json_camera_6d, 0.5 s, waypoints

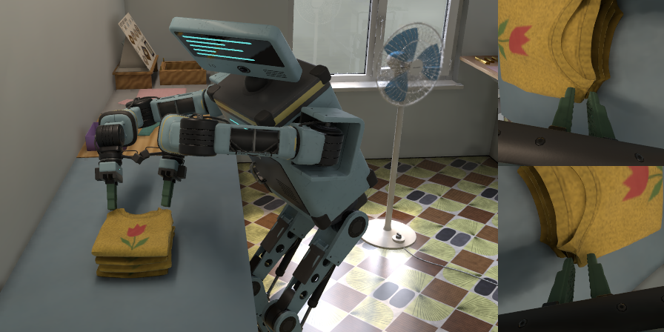R -399 116 1616, 6 99 -16, 5 -16 -99, 18. L -244 108 1635, -12 98 -17, 8 18 98, 18. Base. Camera 853, 0 -92 -40
{"right": {"position": [-0.399, 0.116, 1.616], "rotation": [0.997, -0.057, 0.056, 0.047, -0.160, -0.986], "gripper": 0.018}, "left": {"position": [-0.244, 0.108, 1.635], "rotation": [-0.989, -0.104, 0.103, 0.084, 0.178, 0.980], "gripper": 0.018}, "base": [0.000, 0.000, 0.000]}

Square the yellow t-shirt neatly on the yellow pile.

{"right": {"position": [-0.401, 0.097, 1.620], "rotation": [0.996, -0.060, 0.062, 0.057, -0.071, -0.996], "gripper": 0.018}, "left": {"position": [-0.242, 0.090, 1.636], "rotation": [-0.989, -0.103, 0.107, 0.098, 0.087, 0.991], "gripper": 0.018}, "base": [0.000, 0.000, 0.000]}
